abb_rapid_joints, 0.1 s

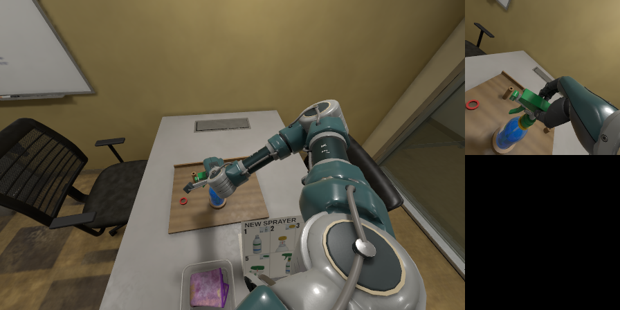R joints 82 61 -121 123 5 -74 115, 504 -246 298, 29 -10 -95, 89 -35 31, 20, tips 15 30 124, 24 65 125, 6 65 125, -10 43 56, -22 42 51. Torso joints 901. Base. Head -39 47. Camera 115 -55 872, 53 -43 -73, -63 -78 0
MoveAbsJ [81.6,61.0,-121.2,122.7,4.7,-74.4,115.4], vmax, fine, tool0;
g_MoveTo 20.4;
Set_thumb [15.1,29.9,124.1];
Set_index [23.8,65.3,124.9];
Set_middle [5.9,65.3,125.0];
Set_ring [-10.0,43.3,55.6];
Set_little [-22.0,41.8,51.1];
Set_torso [901.1];
Set_base [0.0,0.0,0.0];
Set_head [-39.1,46.9];

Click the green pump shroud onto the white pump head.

MoveAbsJ [83.5,62.8,-120.2,121.2,11.9,-67.5,112.1], vmax, fine, tool0;
g_MoveTo 5.4;
Set_thumb [19.2,63.7,108.8];
Set_index [21.6,49.3,119.5];
Set_middle [5.0,48.8,117.5];
Set_ring [-10.2,43.5,55.3];
Set_little [-21.6,41.8,51.1];
